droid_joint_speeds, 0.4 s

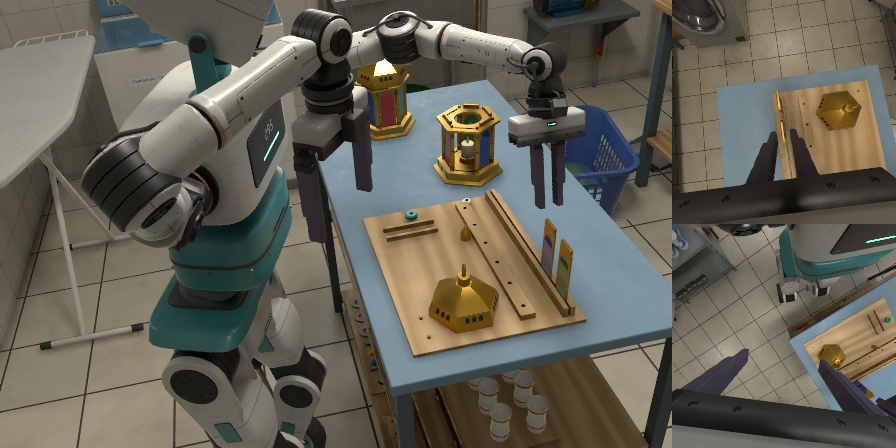R joints 155 48 -116 111 -43 100 -104, 320 -220 402, 0 0 -100, 32 95 0, 128. L joints 102 15 -105 47 -64 78 -39, 639 106 202, 8 -24 -97, -93 -37 1, 24. Torso joints 391. Base. Camera 534 -1049 982, -21 79 -58, 98 19 -10

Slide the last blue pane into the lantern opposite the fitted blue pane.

[0.00, 0.01, 0.00, 0.00, 0.00, 0.00, 0.00, 0.00, -0.06, -0.06, -0.01, -0.06, -0.02, -0.04, -0.01, 0.81, 0.000, 0.000, 0.000, 0.000]
